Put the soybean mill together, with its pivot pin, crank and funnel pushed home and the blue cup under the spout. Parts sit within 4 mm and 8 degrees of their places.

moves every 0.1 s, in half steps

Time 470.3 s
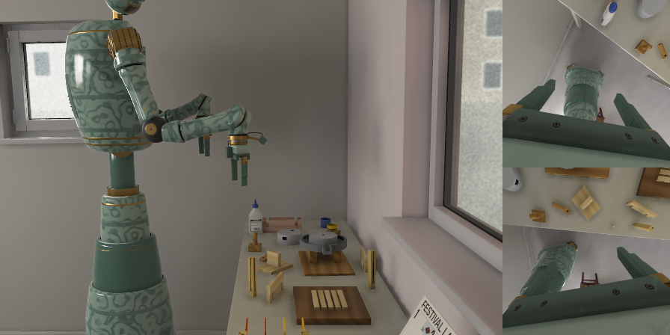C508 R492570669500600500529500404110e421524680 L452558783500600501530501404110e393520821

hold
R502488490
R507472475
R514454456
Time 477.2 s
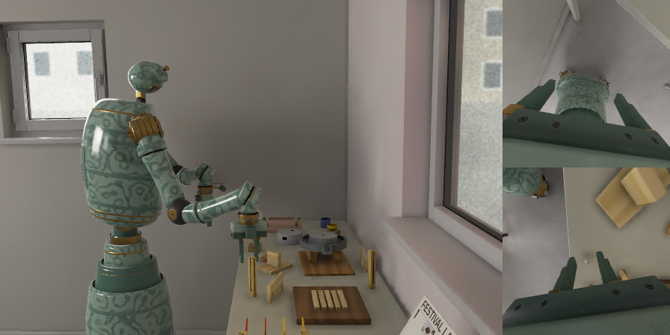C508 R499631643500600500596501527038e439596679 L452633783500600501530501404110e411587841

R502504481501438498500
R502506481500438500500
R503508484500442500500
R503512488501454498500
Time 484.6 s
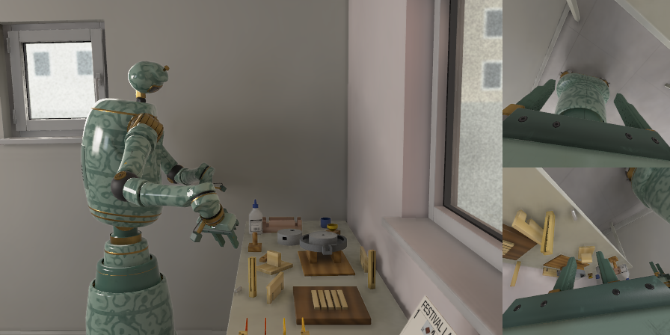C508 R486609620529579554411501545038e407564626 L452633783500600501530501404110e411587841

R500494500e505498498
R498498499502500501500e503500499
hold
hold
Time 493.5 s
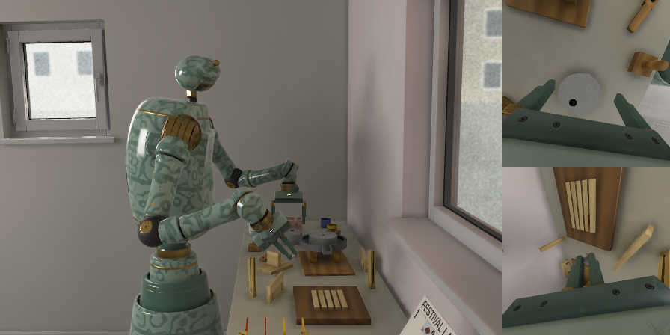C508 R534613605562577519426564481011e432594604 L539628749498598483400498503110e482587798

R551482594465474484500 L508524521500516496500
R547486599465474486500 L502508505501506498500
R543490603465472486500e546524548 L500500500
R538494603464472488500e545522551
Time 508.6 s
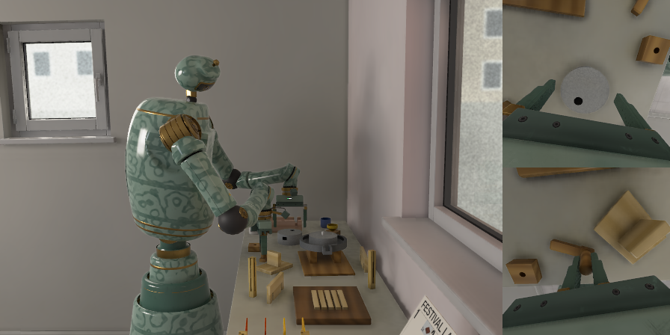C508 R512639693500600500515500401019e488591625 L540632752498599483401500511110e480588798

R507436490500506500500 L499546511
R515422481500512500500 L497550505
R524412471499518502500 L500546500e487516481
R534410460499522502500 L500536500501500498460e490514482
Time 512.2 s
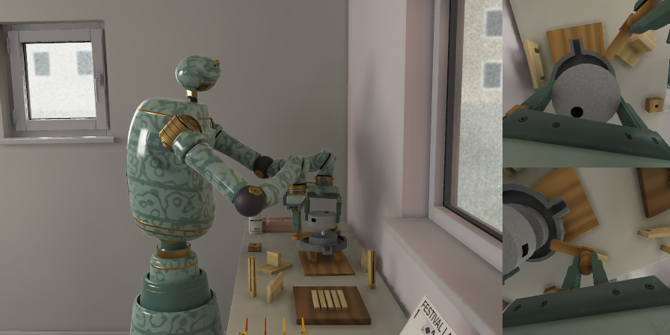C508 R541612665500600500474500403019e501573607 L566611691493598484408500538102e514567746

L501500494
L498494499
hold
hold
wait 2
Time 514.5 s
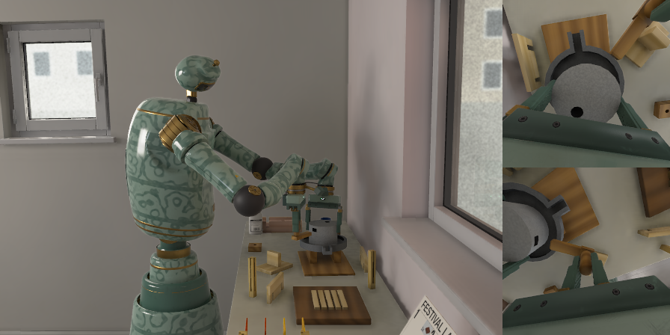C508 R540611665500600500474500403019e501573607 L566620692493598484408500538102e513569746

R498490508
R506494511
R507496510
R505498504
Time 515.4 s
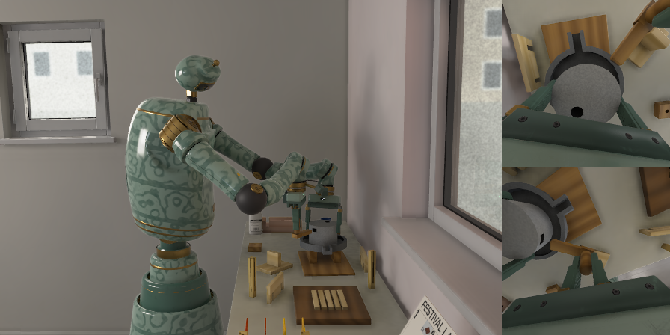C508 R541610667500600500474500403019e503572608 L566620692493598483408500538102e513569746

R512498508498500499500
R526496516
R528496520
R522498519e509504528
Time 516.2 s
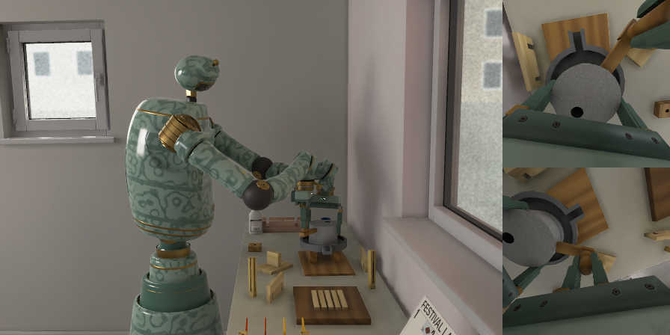C508 R548610672498600497474497404019e508570617 L566620692493598484407500538102e513569746

R526496530508500493500 L488508488
R524496529509500489500 L486508487
R517496521 L486508487
hold
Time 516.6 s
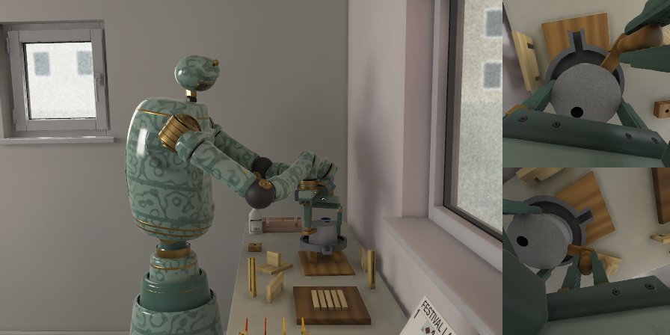C508 R551610676499600498474498403019e509570621 L566620692493599484407500537102e513569746

R510496516509500491500
hold
hold
R503502508510500492500 L491502491
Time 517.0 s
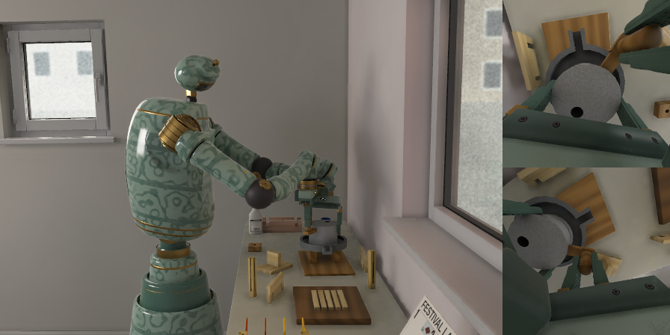C508 R551610676500600498474498403020e509571621 L566620692494599485407500537102e513569745

R497506503 L494496495
R497514503510500493500
R497520503 L495496496
R498518504
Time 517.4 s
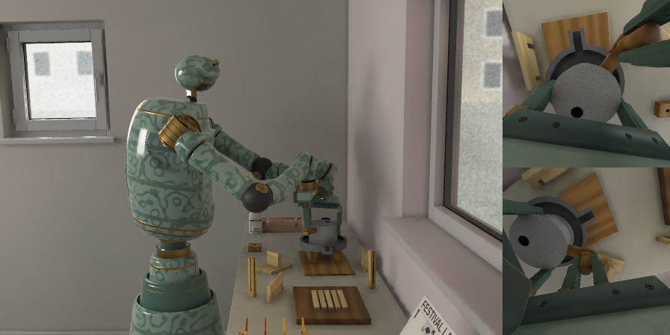C508 R551611675504600502474503404019e506573619 L566620692494599485407500538102e513569746

R498516504
hold
hold
R498506504498500504500 L496492498497500501500
R497498503495500506500 L498498499500500500510
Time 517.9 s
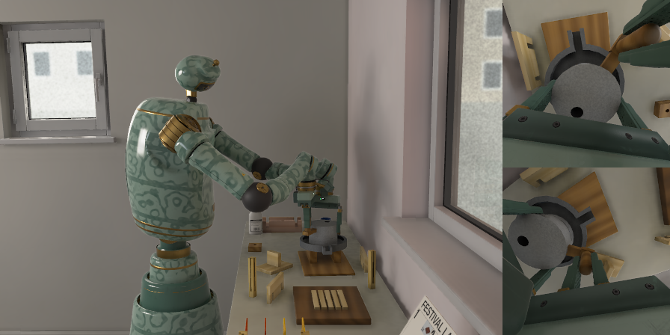C508 R551611675502600501474501403019e507573619 L566620692494599485407500538102e513569746

R499496502495500506500
R497496501
Re497506503
hold
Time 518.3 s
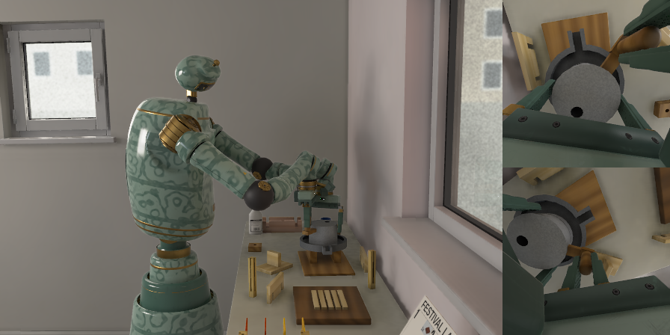C508 R551611676500600499474500403019e508572620 L566620692494599485407500538110e513569746

hold
hold
hold
L506474516
R496498505 L511446534
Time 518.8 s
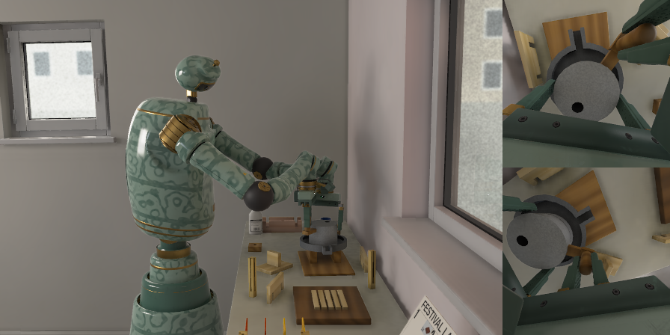C508 R551611676500600500474500403019e508572621 L567616694494599485407500538110e513569746

R484498521 L515430549
R470498541 L512434556500498500500
R468498560 L502460572502492501500
R475498570 L489490585504486502500
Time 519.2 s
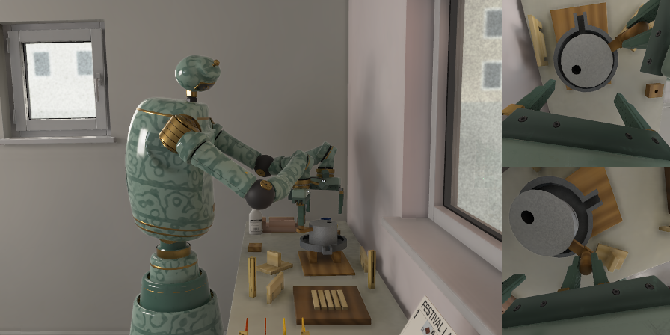C508 R546611685500600499474499404019e509572624 L569606707495599486406500534110e516568756

R487498576e510502560 L481510599505482503500e478532576
R500498577e508502568 L478518606505480503462
R514498575e509498572 L474522609505480503500
R526498572502500496500e508490574 L473524611505480503500
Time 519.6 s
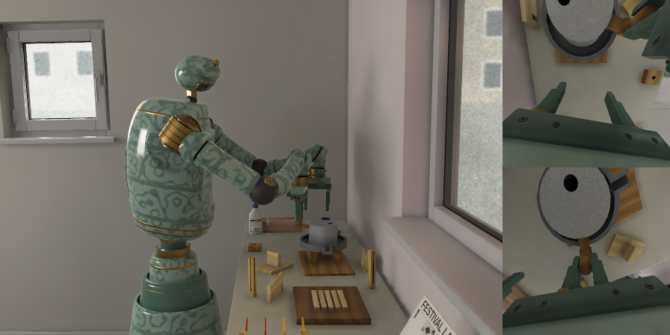C508 R546611700499600499474499404019e511571638 L564609729496599488402499521072e510574773

R540498562e508484574 L473524611505480503500
R550498554 L474522609505480503500
R561498544 L475522607505480503500
R566498533 L477522608504480502500
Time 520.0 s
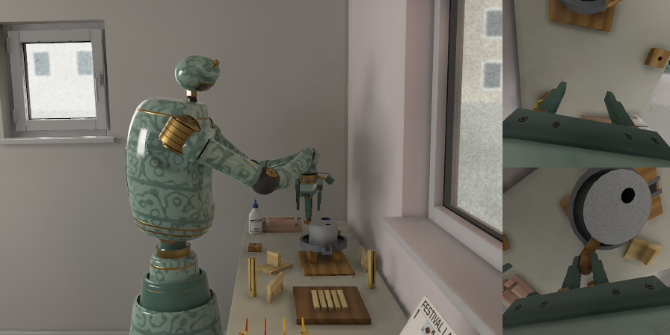C508 R557611711500600500474499404019e513566654 L558614753497600491400497506072e501577791

R564498518 L477522608504480502500e448506564
R554498507 L474520609504480500500e447504557
R535498501 L475520607506480501500e448502555
L477520608506480501500e450498552
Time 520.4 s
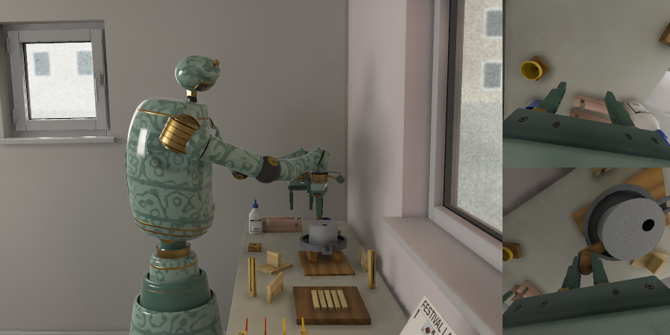C508 R566611714500600500474500404019e515558663 L553618776498600494400497491072e490577804

R503498497 L475520607504480500500e450496545
L475520607504478500500
L475520607504478500500
L477520608505480498500
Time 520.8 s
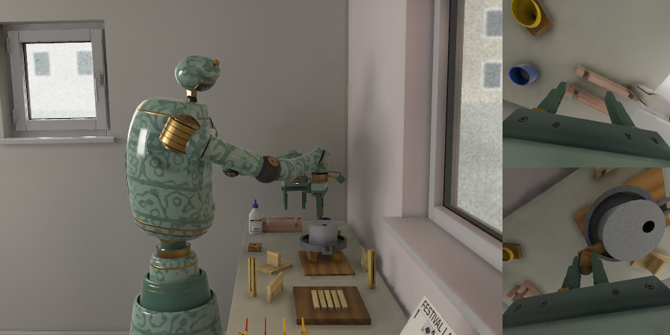C508 R567611714501600500474500403019e515558663 L548623798499600496403498475072e479576813

L477520608505480498500
L477518604505480498500e465492524
L480514586504484500500e474496514
L484512563504488500500
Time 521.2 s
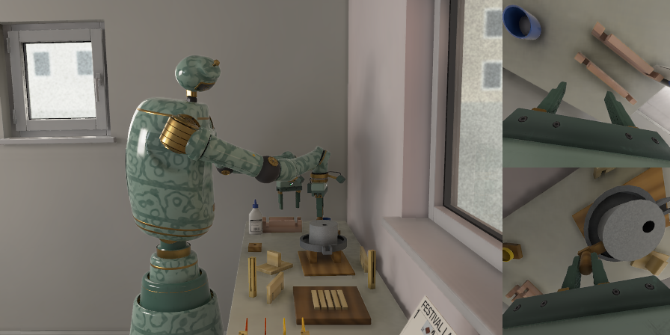C508 R567611714501600500474500404019e515558663 L544626818500600499407499463072e472574818

L490506535
L496502514
hold
hold
hold
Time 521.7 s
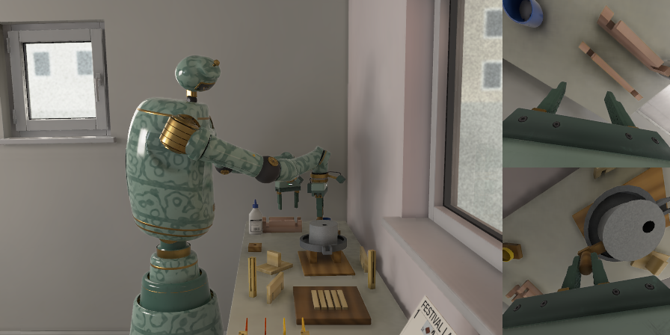C508 R567611714501600500474500404019e515558663 L543627822500600500408500462072e471573819

hold
L499498497
L501498498
L501498498
hold
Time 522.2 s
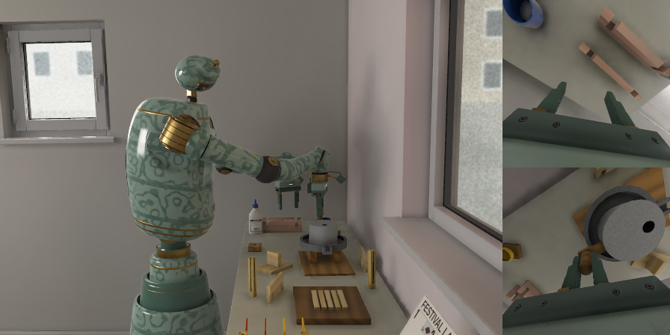C508 R567611714501600500474500404019e515558663 L543627821500600500408500462072e471573819

hold
R498502499498504499500
R497508501498512499500
R497512501496520500500
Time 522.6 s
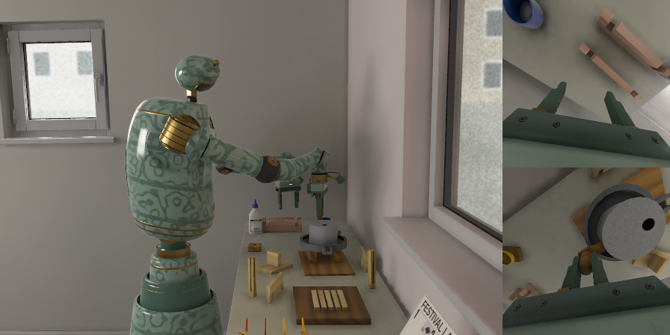C508 R567612714501600499468500405019e515558663 L543627821500600500408500462072e471573819

R498510499496524500500
R498510499497526501500
R496510498497526501500
hold
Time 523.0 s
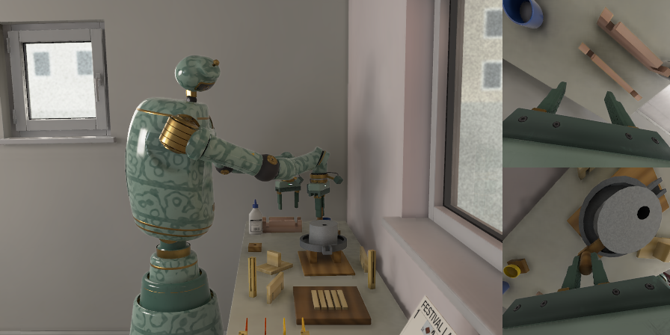C508 R566612714501600496453497412019e514557665 L543627821500600500408500462072e471573819

R497510497499506502500
hold
hold
R498504499
R498500499499502502527
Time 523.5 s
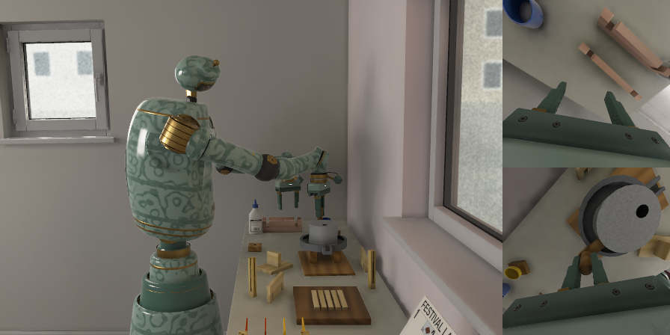C508 R567612714501600496452497413019e514557666 L543627821500600500408500462072e471574819

hold
hold
hold
R497494501
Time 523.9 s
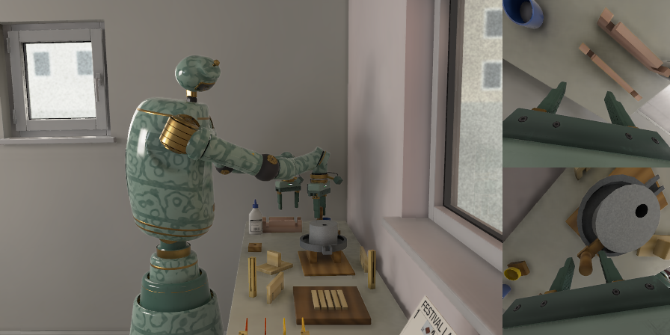C508 R566612714500600496451496413046e514557666 L543627821500600500408500462072e471573819

R497478501
R500458500
R500438500
R498428499
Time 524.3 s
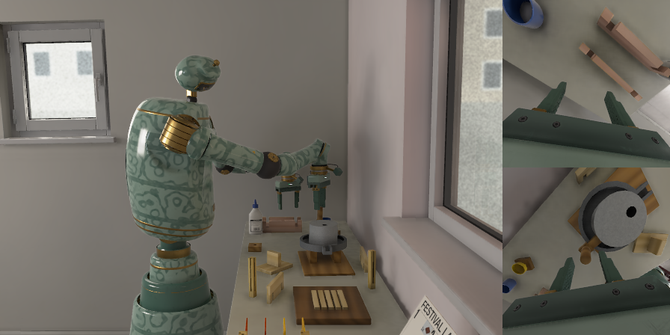C508 R566602714501600496451497413046e515555665 L543627821500600500408500462072e471573819

R498438499
R498456499
R500476500
hold
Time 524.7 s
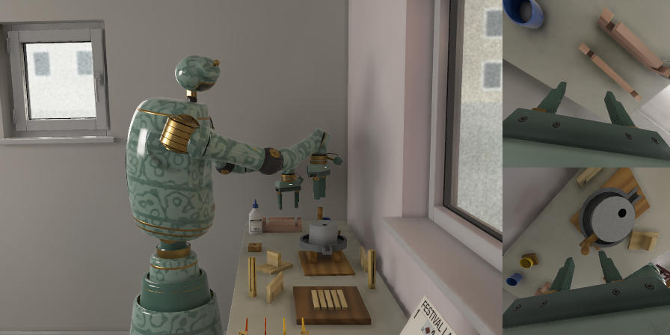C508 R566594714501600496451497413046e517551665 L543627821500600500408500462072e471573819

hold
hold
B501499497
B505498489
B510495477
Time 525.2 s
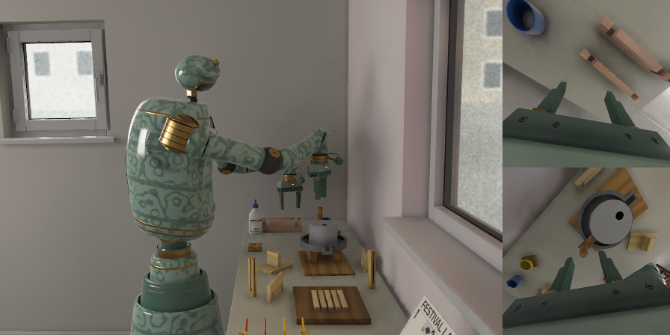C508 R568594711501600496450497414046e517551663 L547627818500600500407500464072e473573818

B516493466
B519490457
B521489452
R498498499 B522489450
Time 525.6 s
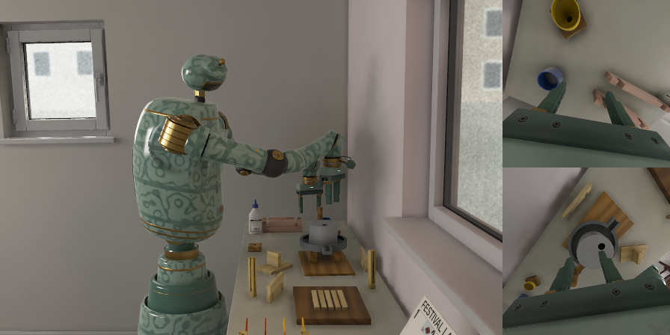C508 R576594688500600496439497421046e520551649 L569627798500600500403500476072e494573808

B522489452
B519490457
B515492465
B510495476
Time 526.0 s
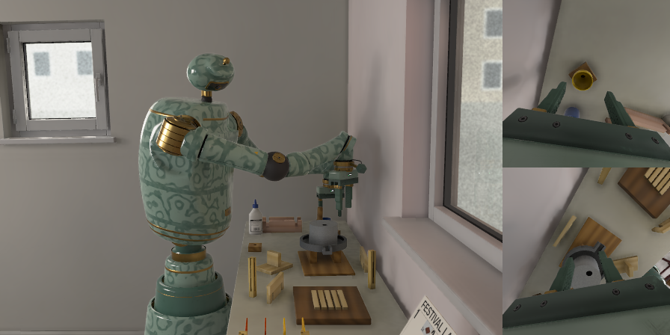C508 R581594667499600496430497429046e520551634 L587627776500600500401500487072e515573794

B505498489
hold
hold
hold
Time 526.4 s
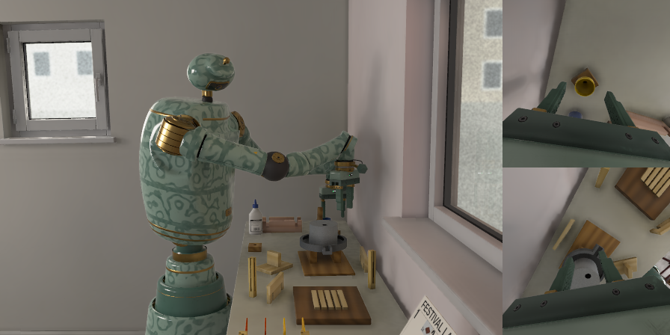C508 R581594665499600496429497429046e520551631 L588627775500600500401500488072e518573792

hold
hold
hold
L498524508
L499548517500498500500
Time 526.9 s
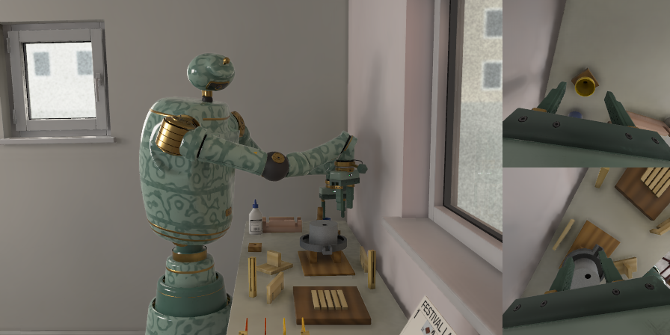C508 R581594665499600496429497429046e520551631 L588629775500600500401500488072e518574792

L498558514
L498550508
L498530504503500499500
hold
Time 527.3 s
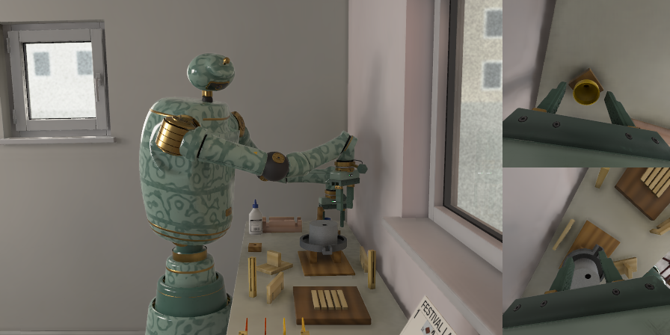C508 R581594665499600496429497429046e520551631 L588639777500600500401500488072e517577789

hold
L498498499500500500460
L498498499500500500460
L500498500500500500460
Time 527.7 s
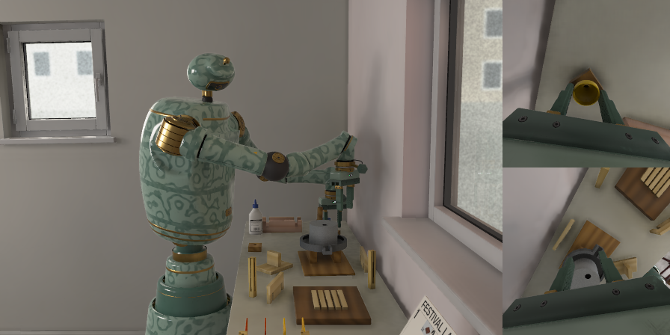C508 R581594665499600496429497429046e520551631 L588639777500600501401500488045e517577789

L500500500500500500490
L500500500500500500490
L498500499500500500490
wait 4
R481500478e495514458 L500474500
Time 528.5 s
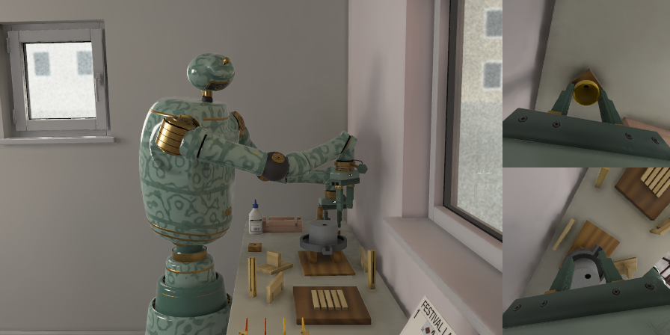C508 R581594665499600496429497429046e520551631 L588639777500600501401500488045e517577789

R460502453e489528418 L500448496500502500500
R442502429e481526388 L498436475500508500500
R431502420e474514374 L497442450500516500500
R425504415e468496369 L495446425500522500500
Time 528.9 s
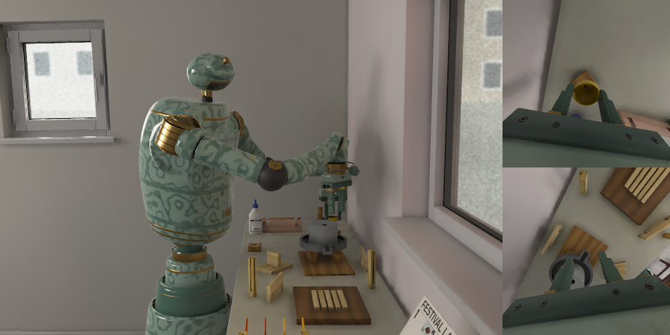C508 R571594653501600496429497429046e517556610 L588628772500600501400500493045e518574791

R425506415e461494379 L496448408497528501500
R426504413e451498392 L495448401497530501500
R426504413e444504402 L495448401499532502500
R427502414501500503500e438502410 L497446402500532500500
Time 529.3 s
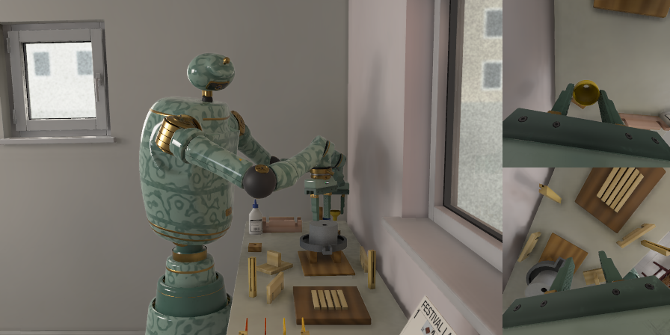C508 R556595635501600496429497429046e507556587 L587617752500600501401500515045e524573787

R425502415e431502415 L497448402500532500500
R425502415e424500421 L495448401498530499500
R425502415e420498426 L495448401497530501500
R427502414e415496432 L495448401499530502500
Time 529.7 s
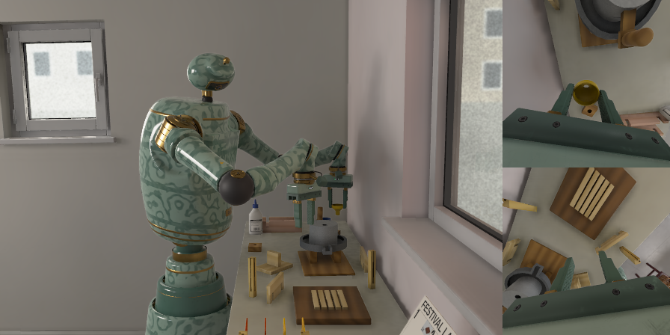C508 R541596617501600496429498429046e491556569 L587606732500600500407500537045e535570778

R427504414e408494438 L493450400500532500500e556464451
R427504414e402490444 L484454400500532500500e550460453
R429502419501500503500e401486452 L474460402497534501500e543460454
R441502433e415486465 L460470405497534501500
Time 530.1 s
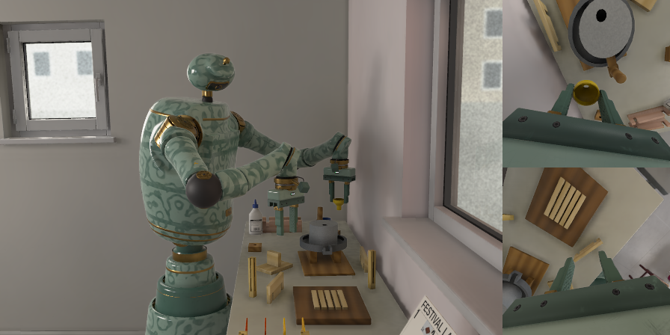C508 R526596599500600496429497429046e471555557 L584597710500600501418500558045e545563768

R455502449 L446482407498534499500
R476500471 L431498415500532500500
R492498490 L429510425499530502500
L443520447499522502500
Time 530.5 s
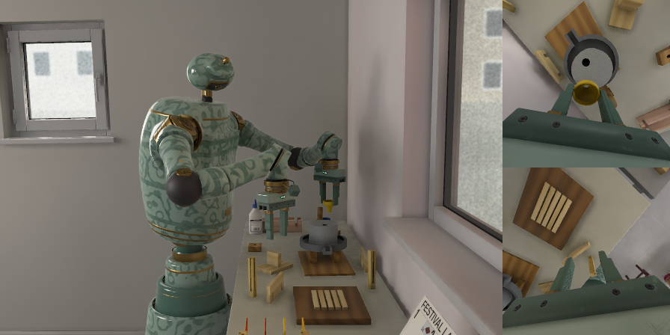C508 R520596592500600496430497429046e462553554 L571596692500600501434500575045e549562758

L464524468497512501500e499512484
L483518485498506499500
L494508495
hold
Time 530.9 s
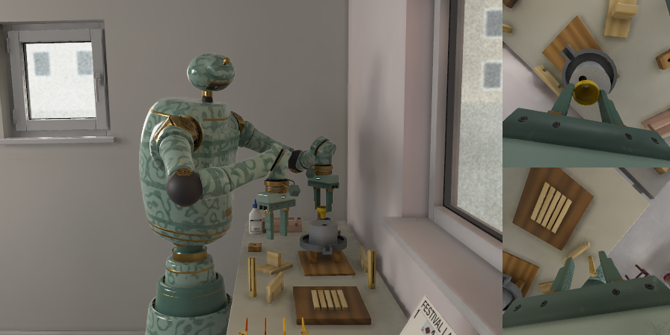C508 R520596592499600496430497429046e462553554 L566599688501600500439500579045e549564755

L497500501
hold
hold
hold
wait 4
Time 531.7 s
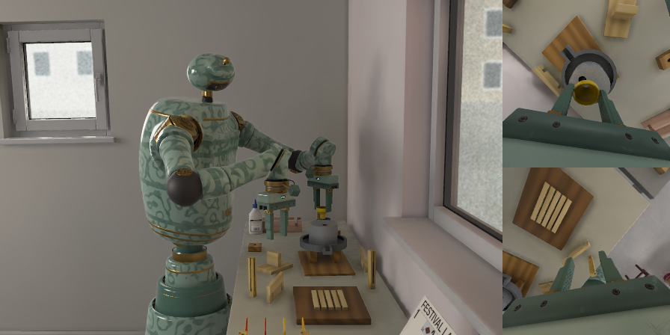C508 R520596592499600496430497429046e462553554 L566600688501600500439500579045e548564755

L504514495
L509526489
L507530490
L503528495
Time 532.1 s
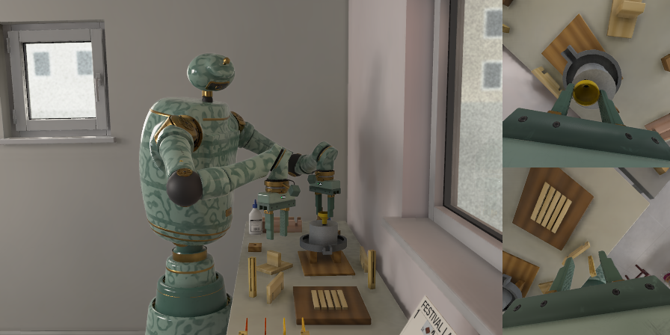C508 R520596592499600496430497429046e462553554 L567605686500600500439500579045e547567753

L501526498
L500524500
L500526500
L500528500
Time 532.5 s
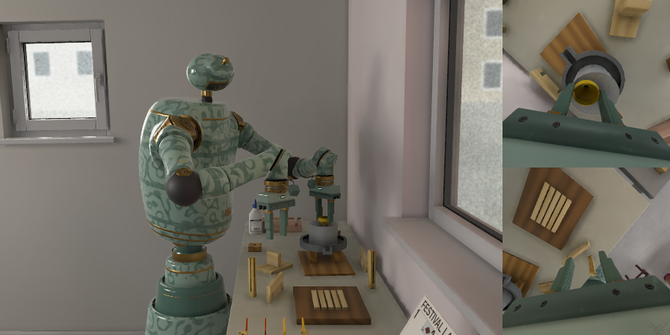C508 R520596592499600496430497429046e462553554 L567609686501600500439500579045e545570753

R500500500 L499522502
hold
hold
L502514501
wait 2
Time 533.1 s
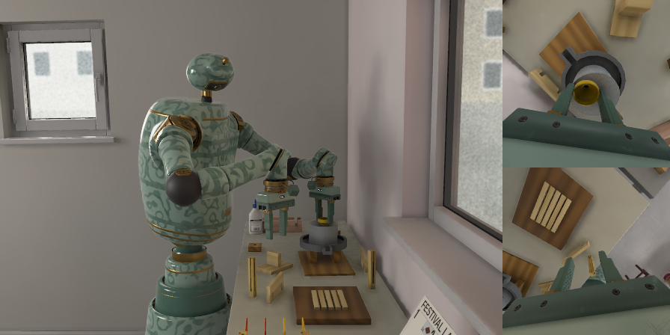C508 R520596593499600496430497429046e462553554 L567609686501600500439501579045e545571753

L501508503
L499502502502500501527
hold
L499500502
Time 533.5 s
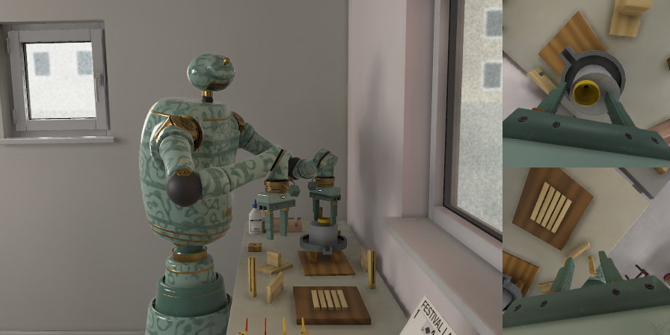C508 R520597592499600496430497429046e462553554 L567610686500600501439500579072e545571752

L499498502
hold
hold
L499470502
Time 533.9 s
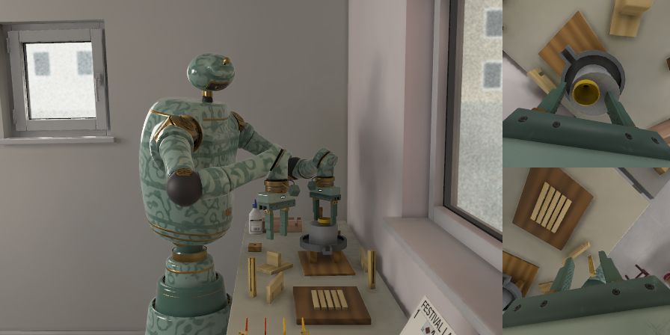C508 R520596592499600496430497429046e462553554 L567609686500600501439500579072e545571753

L500442509e520464509
L505434533
L507442561499498502500
L513452587499496502500
